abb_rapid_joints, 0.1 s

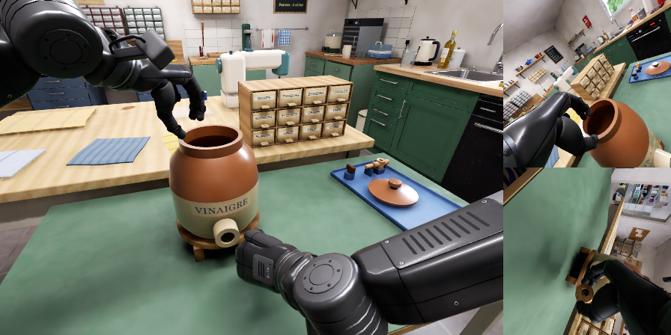R joints 133 22 -123 129 -150 55 -145, 505 -9 100, 82 -20 -53, 16 98 -13, 31, tips 15 24 124, 24 69 125, 6 70 125, -10 42 56, -22 42 51. L joints 125 44 -80 96 78 -67 38, 601 140 317, 32 -12 -94, -88 33 -34, 36, tips 15 -21 124, 24 -72 125, 7 -73 125, -10 -40 66, -21 -39 59. Torso joints 164. Base. Camera 188 6 468, 86 5 -50, 5 -100 -1
T_ROB_R: MoveAbsJ [133.0,22.0,-122.6,128.8,-150.1,54.5,-145.2], vmax, fine, tool0;
T_ROB_R: g_MoveTo 30.6;
T_ROB_R: Set_thumb [15.1,24.1,124.2];
T_ROB_R: Set_index [24.4,69.3,125.5];
T_ROB_R: Set_middle [6.4,70.2,125.2];
T_ROB_R: Set_ring [-9.9,42.0,55.8];
T_ROB_R: Set_little [-21.9,41.9,50.9];
T_ROB_L: MoveAbsJ [125.0,43.8,-79.8,96.2,77.7,-67.4,37.7], vmax, fine, tool0;
T_ROB_L: g_MoveTo 35.9;
T_ROB_L: Set_thumb [15.2,-21.5,124.2];
T_ROB_L: Set_index [23.6,-72.2,125.2];
T_ROB_L: Set_middle [6.7,-72.5,125.1];
T_ROB_L: Set_ring [-10.0,-39.9,66.1];
T_ROB_L: Set_little [-21.5,-39.4,59.1];
Set_torso [164.4];
Set_base [0.0,0.0,0.0];

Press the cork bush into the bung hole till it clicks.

T_ROB_R: MoveAbsJ [133.9,22.4,-123.3,129.5,-152.9,46.8,-150.5], vmax, fine, tool0;
T_ROB_R: g_MoveTo 15.7;
T_ROB_R: Set_thumb [16.8,41.6,119.3];
T_ROB_R: Set_index [23.0,60.1,123.4];
T_ROB_R: Set_middle [6.2,62.8,122.9];
T_ROB_R: Set_ring [-10.0,42.2,55.7];
T_ROB_R: Set_little [-21.5,41.9,50.8];
T_ROB_L: g_MoveTo 35.6;
T_ROB_L: Set_thumb [15.2,-21.7,124.3];
T_ROB_L: Set_index [23.6,-71.5,125.3];
T_ROB_L: Set_middle [6.3,-71.7,125.2];
T_ROB_L: Set_ring [-10.0,-40.4,66.2];
T_ROB_L: Set_little [-21.2,-39.4,58.2];
Set_base [0.0,0.1,0.0];
